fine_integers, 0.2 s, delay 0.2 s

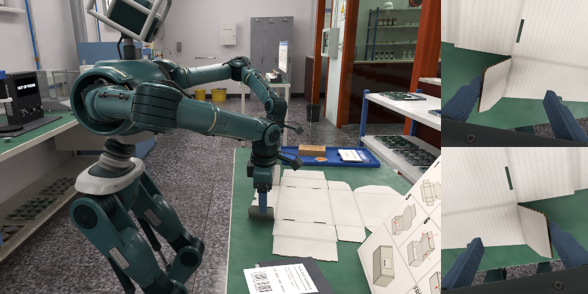R 467 -173 68, 1 24 -97, -4 -97 -24, 82. L 479 72 68, -3 -24 -97, -4 -97 24, 78. Base. Camera 509 -1020 478, -18 94 -30, 98 18 -2
46750,-17302,6821,-28991,626,-43,8225,47917,7184,6760,28988,-659,-308,7796,0,0,0

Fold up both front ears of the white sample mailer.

46851,-12973,7636,-28522,605,-69,3043,47704,2906,7630,28550,-669,-338,2992,-9,-11,0
